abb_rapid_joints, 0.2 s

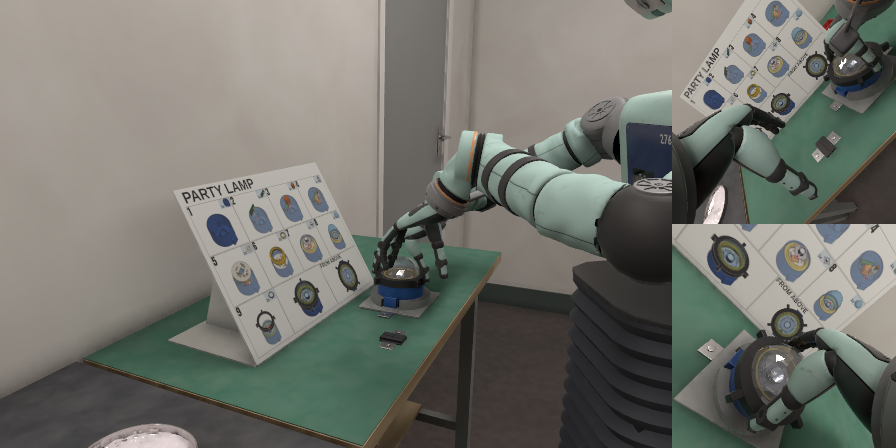R joints 57 37 -52 110 74 -135 141, 509 -129 59, 0 1 -100, 88 -47 0, 81, tips 12 -15 101, 18 94 102, 4 93 104. L joints 71 53 -56 116 79 -85 72, 501 79 142, 0 0 -100, -87 50 0, 81, tips 12 8 104, 18 -86 105, 3 -86 105. Torso joints 221. Camera 582 876 401, 5 -97 -23, -100 -5 -1
T_ROB_R: MoveAbsJ [56.7,36.9,-52.1,110.2,73.7,-134.6,141.3], vmax, fine, tool0;
T_ROB_R: g_MoveTo 80.6;
T_ROB_R: Set_thumb [12.3,-15.3,100.8];
T_ROB_R: Set_index [17.7,93.6,101.5];
T_ROB_R: Set_middle [3.7,92.9,104.2];
T_ROB_L: MoveAbsJ [70.8,52.7,-56.1,116.2,78.9,-84.8,72.1], vmax, fine, tool0;
T_ROB_L: g_MoveTo 80.6;
T_ROB_L: Set_thumb [12.1,7.8,104.0];
T_ROB_L: Set_index [18.0,-86.0,105.3];
T_ROB_L: Set_middle [3.2,-86.4,105.5];
Set_torso [220.6];

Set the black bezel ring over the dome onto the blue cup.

T_ROB_R: MoveAbsJ [57.0,36.8,-52.1,110.1,74.2,-135.1,141.2], vmax, fine, tool0;
T_ROB_R: Set_thumb [12.4,-13.8,101.3];
T_ROB_R: Set_index [17.7,92.6,102.0];
T_ROB_R: Set_middle [3.7,91.9,104.7];
T_ROB_L: g_MoveTo 80.0;
T_ROB_L: Set_thumb [12.2,8.0,104.5];
T_ROB_L: Set_index [18.0,-86.2,105.6];
T_ROB_L: Set_middle [3.3,-87.0,105.4];
